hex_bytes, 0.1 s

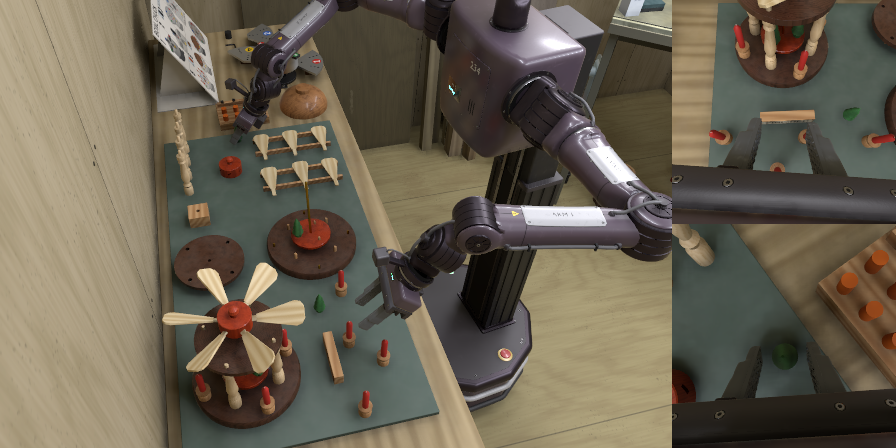R -288 1091 1403, -47 87 14, 29 0 96, 44. L 52 930 661, -61 79 -6, -10 0 100, 44. Base. Camera 1127, 0 72 69, 100 0 0

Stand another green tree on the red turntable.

7FA7FF80780080A801989800800800800800800987800800800
